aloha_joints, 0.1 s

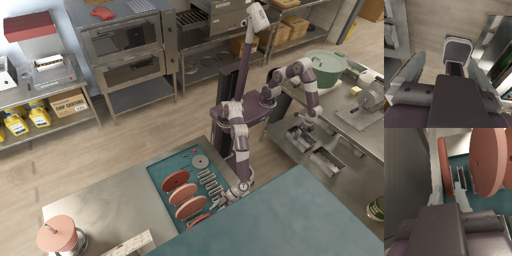R joints 26 49 30 55 108 -47 -62, 505 -582 163, -2 -77 -64, -100 2 1, 30. L joints 0 16 13 116 0 36 0, 397 187 229, 0 0 -100, 0 -100 0, 94. Torso joints 752. Base. Camera 868 -937 1398, -57 34 -75, 51 86 0
[-0.004, 0.274, 0.219, 2.021, 0.000, 0.628, 0.004, 1.00, 0.460, 0.861, 0.529, 0.962, 1.884, -0.819, -1.081, 0.32, 0.752, 0.000, 0.000, 0.000]

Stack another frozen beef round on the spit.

[-0.004, 0.274, 0.219, 2.021, 0.000, 0.628, 0.004, 1.00, 0.493, 0.929, 0.506, 0.912, 1.869, -0.796, -1.094, 0.32, 0.752, 0.000, 0.000, 0.000]
